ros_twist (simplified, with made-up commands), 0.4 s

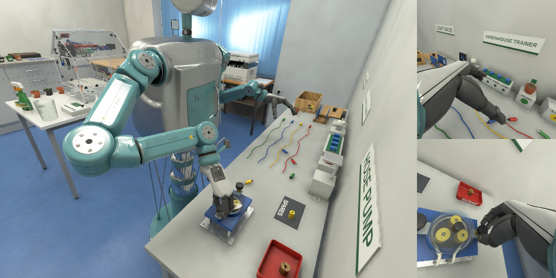R 391 -286 109, 1 1 -100, 84 -54 0, 22, tips 14 29 125, 24 66 125, 6 66 125. L 396 343 202, 66 -40 -63, -59 -80 -11, 96, tips 15 12 123, 21 -106 124, 4 -106 125. Base. Camera 572 -658 575, -46 74 -49, 83 55 4

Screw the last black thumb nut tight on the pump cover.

right_twist: {linear: {x: 0.000, y: 0.001, z: -0.001}, angular: {x: -0.02, y: -0.01, z: -0.02}}
right_gripper: {position: 0.032}
right_thumb: {thumb_x: 0.002, thumb_y: -0.021, thumb_z: 0.000}
right_index: {index_x: 0.000, index_y: 0.013, index_z: 0.000}
right_middle: {middle_x: 0.000, middle_y: 0.014, middle_z: 0.001}
left_twist: {linear: {x: 0.000, y: 0.000, z: 0.000}, angular: {x: 0.00, y: 0.00, z: 0.00}}
left_gripper: {position: 0.096}
left_thumb: {thumb_x: 0.000, thumb_y: 0.000, thumb_z: 0.000}
left_index: {index_x: 0.000, index_y: 0.000, index_z: 0.000}
left_middle: {middle_x: 0.000, middle_y: 0.000, middle_z: 0.000}
cmd_vel: {linear: {x: 0.000, y: 0.000}, angular: {z: 0.000}}
